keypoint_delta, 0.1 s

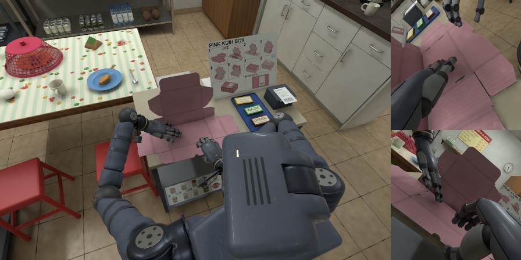R 49 783 463, -24 84 49, -37 -54 76, 42, tips 15 19 124, 21 75 125, 4 77 125, -12 77 122, -27 78 109. L -150 808 531, -3 100 -2, -95 -3 -30, 30, tips 56 -104 74, 26 -143 97, 4 -154 101, -17 -141 102, -40 -123 85. Base. Camera 1596, 2 80 60, 100 -3 0

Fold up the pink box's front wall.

R500506502495494510504507492t500502500i500499500m500499500r500498500l500499500 L501511500505501503496500500t500500500i500500500m500500500r499497496l500500500 B500500500
